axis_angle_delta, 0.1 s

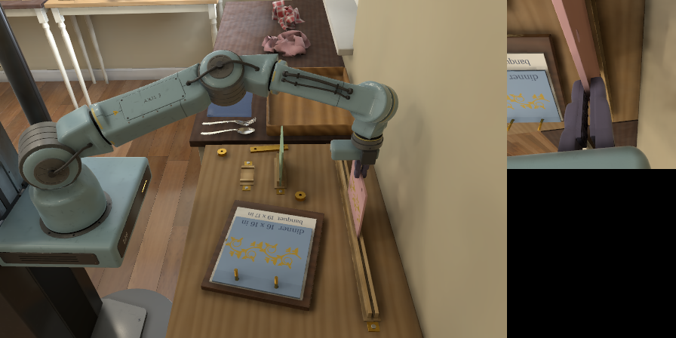R 747 88 169, 0 -1 -100, 100 1 0, 4. Base. Camera 544 -650 819, -6 75 -65, 100 4 -4

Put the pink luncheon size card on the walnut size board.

position: 0.1 0.1 0.3; gripper: 0.0
base: 0.0 0.0 0.0
